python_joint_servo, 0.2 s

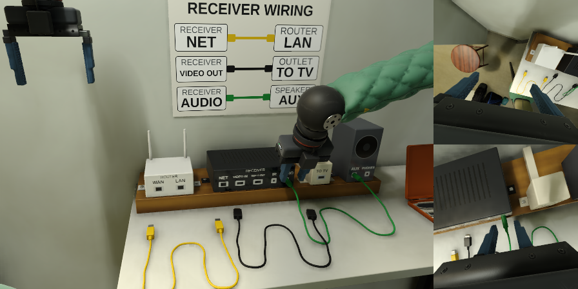R joints 117 29 -110 126 -100 75 -78, 647 1 889, 42 -3 -91, -8 -100 0, 35. L joints 146 63 -126 99 115 -101 31, 685 495 1129, 0 0 -100, 0 -100 0, 110. Torso joints 469. Camera 62 329 1213, 91 -21 -36, -23 -97 1
right.servo_j([2.041, 0.503, -1.923, 2.191, -1.751, 1.311, -1.358])
right.gripper.move(0.035)
left.servo_j([2.549, 1.105, -2.206, 1.735, 1.999, -1.768, 0.539])
left.gripper.move(0.110)
torso.move(0.469)

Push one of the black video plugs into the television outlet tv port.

right.servo_j([2.064, 0.513, -1.917, 2.236, -1.723, 1.357, -1.253])
right.gripper.move(0.038)
left.servo_j([2.548, 1.106, -2.206, 1.736, 1.998, -1.766, 0.539])
torso.move(0.470)
